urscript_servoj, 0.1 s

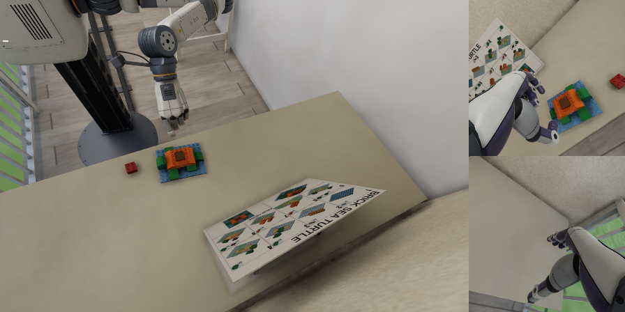R joints 97 35 -82 118 -116 92 -100, 515 -78 244, 0 0 -100, 100 0 0, 96, tips 15 -12 123, 21 106 124, 4 106 125, -13 107 122, -28 104 102. L joints 79 88 -76 134 63 -68 52, 440 335 174, 0 0 -100, -100 -1 0, 37, tips 15 -11 112, 15 -82 113, 6 -44 74, -10 -40 66, -21 -39 59. Torso joints 605. Base. Camera 853 348 738, -42 23 -88, 28 95 11
servoj([1.6893, 0.6185, -1.4340, 2.0604, -2.0293, 1.6126, -1.7391]) # right
rq_move(0) # right
set_thumb([0.015, -0.012, 0.123]) # right
set_index([0.021, 0.106, 0.124]) # right
set_middle([0.004, 0.106, 0.125]) # right
set_ring([-0.013, 0.107, 0.122]) # right
set_little([-0.028, 0.104, 0.102]) # right
servoj([1.3863, 1.5443, -1.3350, 2.3470, 1.1080, -1.1813, 0.9009]) # left
rq_move(157) # left
set_thumb([0.015, -0.011, 0.112]) # left
set_index([0.015, -0.082, 0.113]) # left
set_middle([0.006, -0.044, 0.074]) # left
set_ring([-0.010, -0.040, 0.066]) # left
set_little([-0.021, -0.039, 0.059]) # left
set_torso([0.605])
set_base([0.000, 0.000, 0.0000])

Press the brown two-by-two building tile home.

halt
